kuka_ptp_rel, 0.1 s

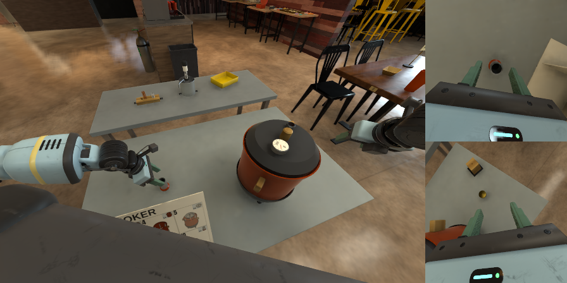R joints 107 66 -82 113 57 -75 -118, 570 -363 282, 56 -12 -82, -20 -98 0, 60. L joints 98 73 -104 124 -114 47 5, 403 289 93, 22 -28 -93, -78 -62 0, 60. Torso joints 423. Base. Head 12 49. Camera 181 16 628, 64 14 -75, 21 -98 0

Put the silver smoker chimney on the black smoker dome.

R: PTP_REL {A1 -0.61, A2 0.54, A3 -0.17, A4 -0.35, A5 -0.70, A6 0.43, A7 0.38}
L: PTP_REL {A1 -0.19, A2 0.11, A3 -0.13, A4 -0.19, A5 0.02, A6 -0.17, A7 -0.66}
